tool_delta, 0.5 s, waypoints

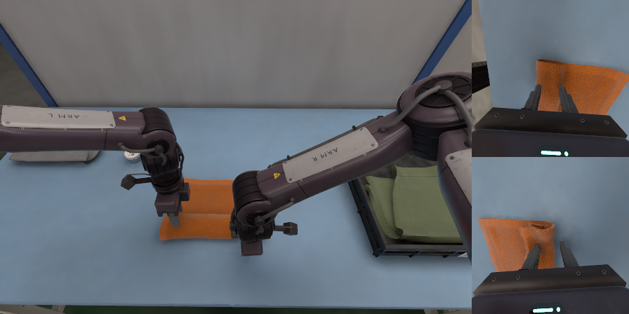R 33 623 256, -1 96 27, 5 27 -96, 39. L -159 581 295, 0 99 -14, -4 14 99, 36. Base. Head 0 49. Camera 647, 0 75 66, 100 0 0

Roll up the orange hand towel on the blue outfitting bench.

R500500501499500500499 L500472510474500500503 B500500500
